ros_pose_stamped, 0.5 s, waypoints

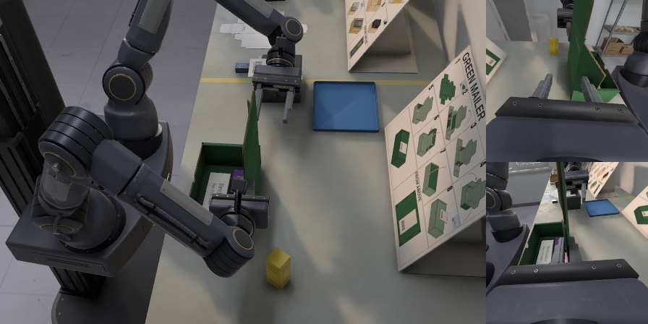R 444 -106 145, -9 94 -34, 100 10 0, 8. L 455 106 144, 1 -94 -34, -100 -1 0, 57. Base. Camera 656 -811 1039, -19 64 -74, 97 22 -6
right_pose: {position: {x: 0.4443, y: -0.1065, z: 0.1454}, orientation: {x: -0.549, y: -0.608, z: -0.386, w: 0.425}}
right_gripper: {position: 0.0080}
left_pose: {position: {x: 0.4547, y: 0.1061, z: 0.1442}, orientation: {x: 0.581, y: -0.576, z: 0.410, w: 0.403}}
left_gripper: {position: 0.0574}
base: {forward: 0.0000, left: 0.0000, turn_left: 0.000}

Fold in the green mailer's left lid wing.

right_pose: {position: {x: 0.4451, y: -0.1053, z: 0.1451}, orientation: {x: -0.551, y: -0.605, z: -0.388, w: 0.423}}
right_gripper: {position: 0.0058}
left_pose: {position: {x: 0.4397, y: 0.0623, z: 0.1455}, orientation: {x: 0.579, y: -0.578, z: 0.408, w: 0.405}}
left_gripper: {position: 0.0399}
base: {forward: 0.0001, left: 0.0000, turn_left: 0.000}
